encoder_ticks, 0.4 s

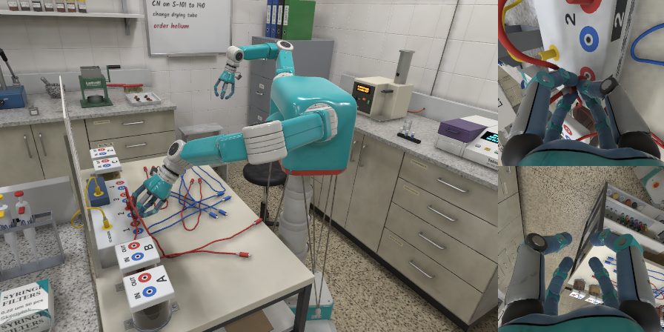R joints 74 120 -63 131 106 -72 -57, 331 -443 245, 29 0 -96, 1 100 0, 34, tips 0 -24 124, 24 0 123, 0 24 123, -24 0 123. L joints 81 70 -93 101 -131 59 -46, 590 397 102, 61 26 -75, -22 -86 -47, 3, tips 0 2 120, 14 0 121, 0 -15 121, -6 0 121. Torso joints 505. Base. Camera 366 1202 649, -10 -89 -44, -99 10 4
2889,3410,1333,3542,3251,1223,1396,34,0,-24,124,24,0,123,0,24,123,-24,0,123,2965,2847,988,3192,553,2722,1527,3,0,2,120,14,0,121,0,-15,121,-6,0,121,505,0,0,2048

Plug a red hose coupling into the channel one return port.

2889,3410,1333,3542,3251,1223,1396,34,0,-24,124,24,0,124,0,24,123,-24,0,124,2951,2842,987,3177,548,2704,1527,0,0,-18,103,-17,-2,96,0,17,96,27,0,89,505,0,0,2048
